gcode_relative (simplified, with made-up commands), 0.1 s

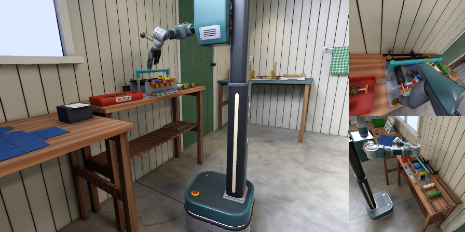R 485 -6 1019, 19 18 -96, 67 -74 -1, 45, tips 16 17 124, 24 77 125, 7 77 126, -10 40 66, -21 39 59. Base. Camera -290 1073 1015, 47 -84 -25, -88 -48 -4

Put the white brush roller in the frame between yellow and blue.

G91 G1 X-2.4 Y-23.6 Z0.2 A0.4 B0.3 C-2.8 S44.8
